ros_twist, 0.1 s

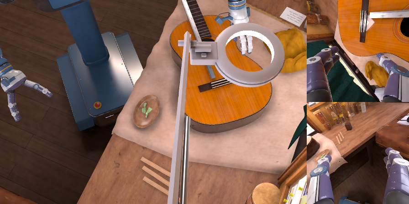R 566 -262 198, 82 28 -50, 19 -96 -22, 126, tips 0 -75 146, 12 74 147, -12 74 147. L 655 533 252, 50 -4 -87, -86 8 -50, 92, tips 0 55 146, 12 -54 147, -12 -54 147. Camera 1309 52 1468, -42 8 -91, 35 93 -8

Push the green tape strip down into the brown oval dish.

finished: true
